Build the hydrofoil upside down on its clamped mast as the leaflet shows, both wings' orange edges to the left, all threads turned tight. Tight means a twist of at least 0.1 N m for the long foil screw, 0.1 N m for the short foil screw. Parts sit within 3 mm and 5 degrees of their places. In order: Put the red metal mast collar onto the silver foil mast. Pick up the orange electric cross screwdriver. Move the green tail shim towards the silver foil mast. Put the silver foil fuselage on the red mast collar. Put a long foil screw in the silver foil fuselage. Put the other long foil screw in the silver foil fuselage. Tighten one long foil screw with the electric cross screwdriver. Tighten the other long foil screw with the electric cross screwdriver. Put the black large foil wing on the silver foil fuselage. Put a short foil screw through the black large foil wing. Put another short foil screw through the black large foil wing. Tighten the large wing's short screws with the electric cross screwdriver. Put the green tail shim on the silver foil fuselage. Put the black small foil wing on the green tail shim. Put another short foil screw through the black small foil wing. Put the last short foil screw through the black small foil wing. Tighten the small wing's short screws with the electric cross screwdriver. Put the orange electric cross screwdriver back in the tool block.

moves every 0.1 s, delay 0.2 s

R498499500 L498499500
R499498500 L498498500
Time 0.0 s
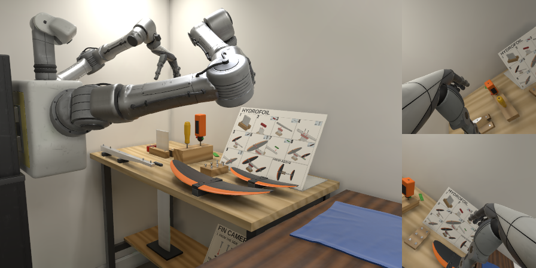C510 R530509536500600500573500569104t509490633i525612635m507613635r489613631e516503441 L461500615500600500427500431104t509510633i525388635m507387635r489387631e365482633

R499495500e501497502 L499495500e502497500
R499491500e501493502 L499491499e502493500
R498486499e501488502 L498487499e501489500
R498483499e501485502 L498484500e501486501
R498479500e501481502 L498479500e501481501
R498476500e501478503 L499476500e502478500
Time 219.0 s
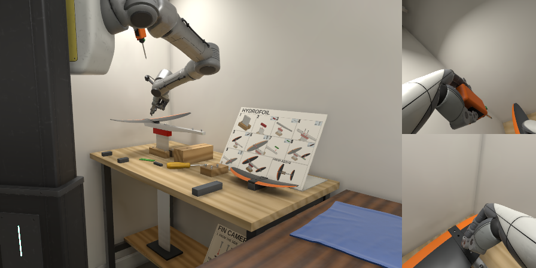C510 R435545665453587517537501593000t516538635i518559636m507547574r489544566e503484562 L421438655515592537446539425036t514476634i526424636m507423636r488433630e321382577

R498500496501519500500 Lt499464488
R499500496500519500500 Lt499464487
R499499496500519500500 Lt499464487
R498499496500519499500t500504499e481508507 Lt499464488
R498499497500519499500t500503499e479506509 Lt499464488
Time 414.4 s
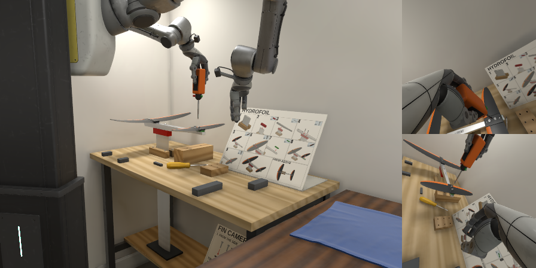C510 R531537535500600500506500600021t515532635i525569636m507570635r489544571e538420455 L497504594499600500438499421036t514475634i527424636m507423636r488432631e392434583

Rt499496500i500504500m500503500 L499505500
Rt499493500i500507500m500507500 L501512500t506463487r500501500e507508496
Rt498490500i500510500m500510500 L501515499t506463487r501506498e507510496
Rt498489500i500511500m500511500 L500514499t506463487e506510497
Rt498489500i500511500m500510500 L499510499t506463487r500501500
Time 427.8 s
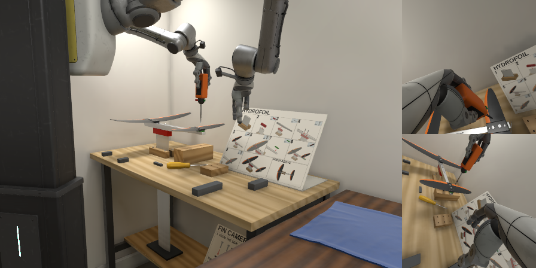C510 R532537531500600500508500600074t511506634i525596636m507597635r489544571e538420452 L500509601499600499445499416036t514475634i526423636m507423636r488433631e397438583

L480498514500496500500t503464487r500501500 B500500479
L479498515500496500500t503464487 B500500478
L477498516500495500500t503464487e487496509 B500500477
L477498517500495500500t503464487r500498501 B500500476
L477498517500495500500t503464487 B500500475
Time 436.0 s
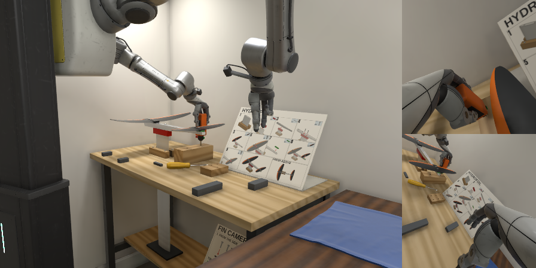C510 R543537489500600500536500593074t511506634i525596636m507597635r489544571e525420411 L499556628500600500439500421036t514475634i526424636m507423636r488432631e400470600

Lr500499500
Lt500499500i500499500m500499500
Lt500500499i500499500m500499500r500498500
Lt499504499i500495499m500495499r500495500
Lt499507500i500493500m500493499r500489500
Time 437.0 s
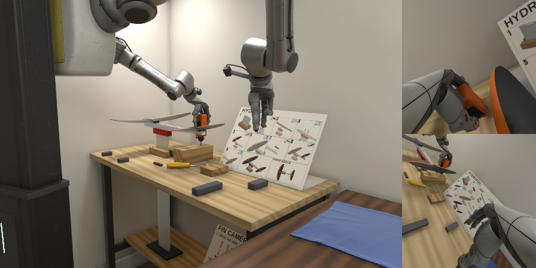C510 R543537489500600500536500593074t511506634i525596636m507597635r489544571e525420411 L499556628500600500439500421065t512489634i525408635m506408636r489412631e400470600

hold
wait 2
L499492499
L499481499
L498470500
L497465500
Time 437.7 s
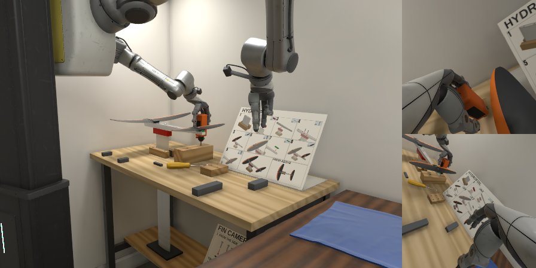C510 R543537489500600500536500593074t511506634i525596636m507597635r489544571e525420411 L499553628500600500439500421070t512492634i525406636m506406635r488406631e400468601

L494461500e495471508
L486458500e489465511
L476458501e478467516
L464463502e468471519
L461472502
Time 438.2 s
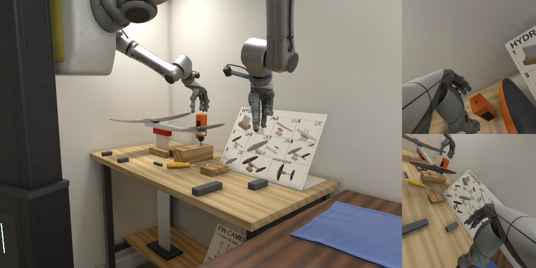C510 R543537489500600500536500593074t511506634i525596636m507597635r489544571e526420411 L494534628500600500439500421070t512492634i525406635m506406635r488406631e393453607

L467479502
L478489501
L490495500
hold
hold
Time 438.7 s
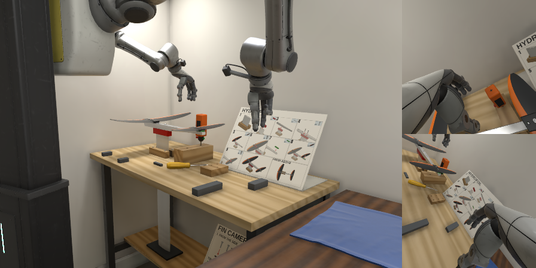C510 R542537489500600500536500593074t511506634i525596636m507597635r489544571e526420411 L481525629500600500439500421070t512492634i525406636m506406635r488406631e379445612

hold
hold
hold
hold
hold
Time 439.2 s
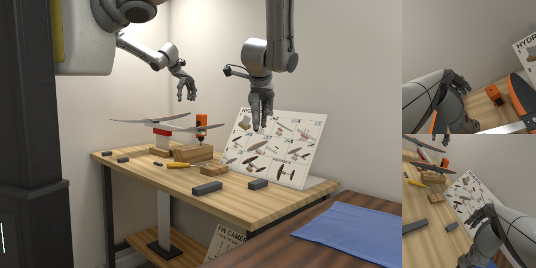C510 R542537489500600500536500593074t511506634i525596636m507597635r489544571e526420411 L481525628500600500439500421070t512492634i525406635m506406635r488406631e380445612

hold
hold
hold
hold
hold
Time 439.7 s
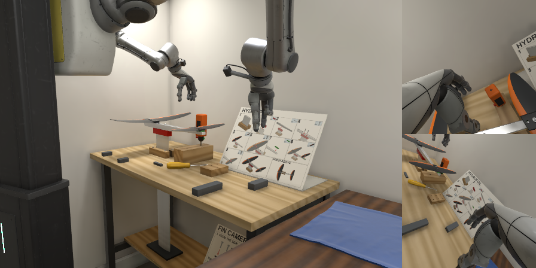C510 R543537489500600500536500593074t511506634i525596636m507597635r489544571e526420411 L481525628500600500439500421070t512492634i525406635m506406635r488406631e380445612

hold
hold
hold
hold
hold
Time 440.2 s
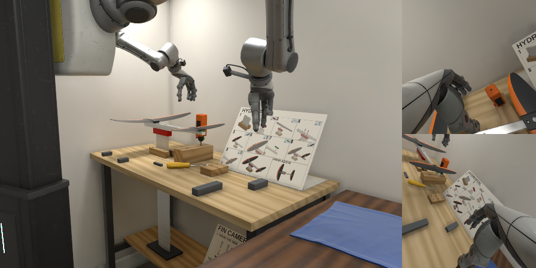C510 R542537489500600500536500593074t511506634i525596636m507597635r489544571e526420411 L481525628500600500439500421070t512492634i525406635m506406635r488406631e380445612

done
